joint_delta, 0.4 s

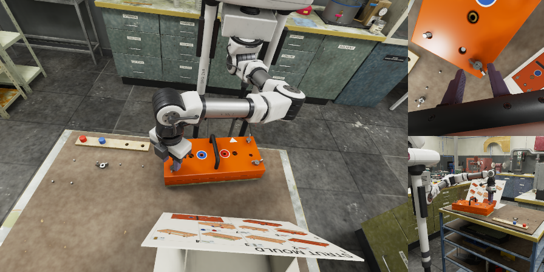R joints -20 100 80 90 79 100 143, 726 -233 123, -1 1 -100, 57 82 0, 38. Torso joints 627. Base. Camera 1061 -173 649, -65 5 -76, -4 99 10

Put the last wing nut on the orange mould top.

R594527529433481484160503 B500500500
